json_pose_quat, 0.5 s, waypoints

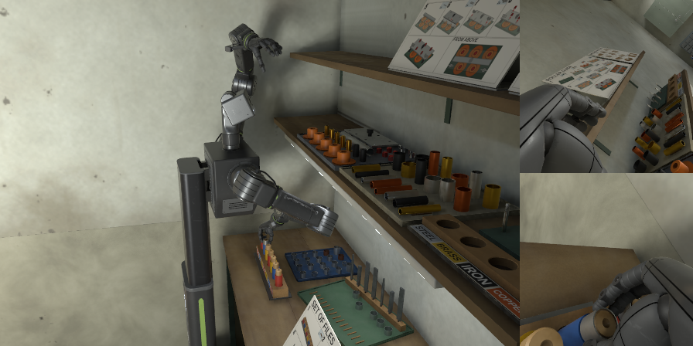R 215 133 907, -2 1 -100, -56 83 2, 23, tips 12 19 104, 20 55 105, 6 55 105, -8 36 47, -18 35 43. L 181 -82 1701, 30 -53 -80, -18 79 -59, 81, tips 13 10 103, 18 -89 104, 3 -90 105, -11 -90 102, -24 -88 86. Base. Camera -227 -1563 1816, 23 92 -32, 97 -25 -2
{"right": {"position": [0.215, 0.133, 0.907], "rotation": [0.010, 0.291, -0.956, -0.009], "gripper": 0.023, "thumb": [0.012, 0.019, 0.104], "index": [0.020, 0.055, 0.105], "middle": [0.006, 0.055, 0.105], "ring": [-0.008, 0.036, 0.047], "little": [-0.018, 0.035, 0.043]}, "left": {"position": [0.181, -0.082, 1.701], "rotation": [0.115, -0.135, 0.938, -0.298], "gripper": 0.081, "thumb": [0.013, 0.010, 0.103], "index": [0.018, -0.089, 0.104], "middle": [0.003, -0.090, 0.105], "ring": [-0.011, -0.090, 0.102], "little": [-0.024, -0.088, 0.086]}, "base": [0.000, 0.000, 0.000]}

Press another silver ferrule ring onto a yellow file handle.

{"right": {"position": [0.237, 0.096, 0.937], "rotation": [0.020, 0.244, -0.969, -0.036], "gripper": 0.046, "thumb": [0.013, 0.010, 0.104], "index": [0.019, 0.068, 0.105], "middle": [0.006, 0.068, 0.105], "ring": [-0.008, 0.035, 0.052], "little": [-0.017, 0.033, 0.047]}}
